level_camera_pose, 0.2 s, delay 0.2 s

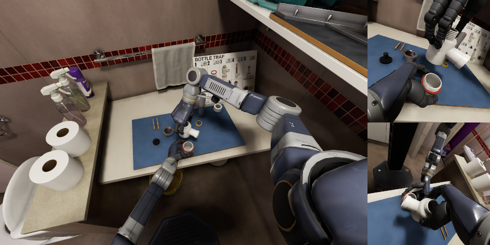R 6 558 407, 4 99 10, -58 10 -81, 51, tips 15 12 125, 24 78 125, 5 79 125, -10 42 56, -22 41 51. L 21 680 362, 73 55 40, 48 0 -88, 52, tips 15 -12 124, 24 -78 125, 6 -80 125, -10 -43 56, -22 -42 51. Base. Head -14 52. Camera 1519, 0 79 61, 100 0 0
R501640352504599510442510419051t500500500i500500500m500500500r500500500l500500500 L505670340573555540548500412052t500500500i500500500m500500500r500500500l500500500 B500500500 E500500

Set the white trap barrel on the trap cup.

R505643338505599511483512402037t501537490i498481496m501481495l500501500 L505670340574555540548499412037t502463491i498519496m499519495 E501500
